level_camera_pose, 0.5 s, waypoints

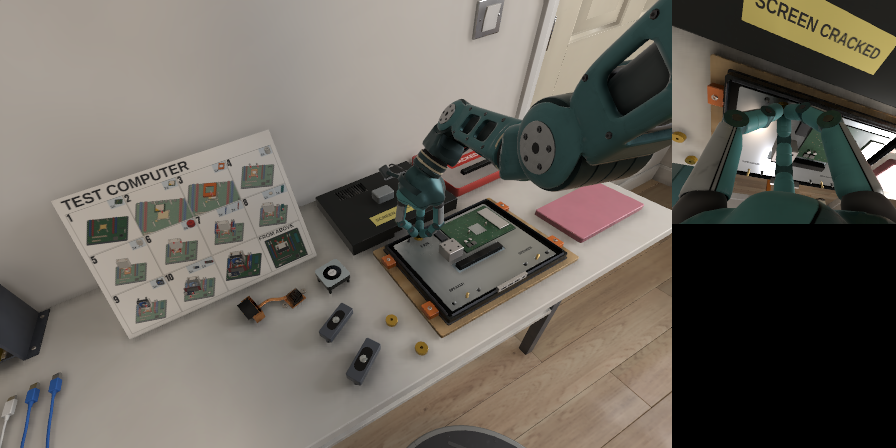R 118 510 518, 0 100 0, 97 0 26, 3, tips 0 -11 153, 8 4 152, -9 5 152. Base. Camera 559, -9 67 74, 99 13 0
R529627379500600500597500526003t500500500i500500500m500500500 B500500500

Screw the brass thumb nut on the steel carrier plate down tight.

R529629379500600500571500430005i504502502m499500501
